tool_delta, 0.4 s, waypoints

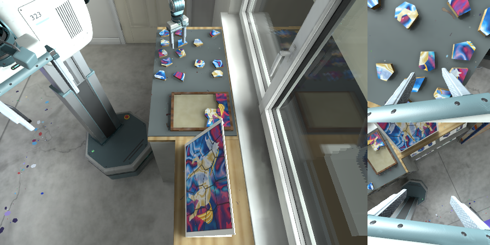R -334 443 302, 0 100 0, -58 0 -81, 128. L -38 933 1121, 0 100 -1, -82 0 -58, 77. Base. Camera 1004, 0 87 50, 100 0 0

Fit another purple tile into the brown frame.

R500500500 L319491513500500474500 B500500500
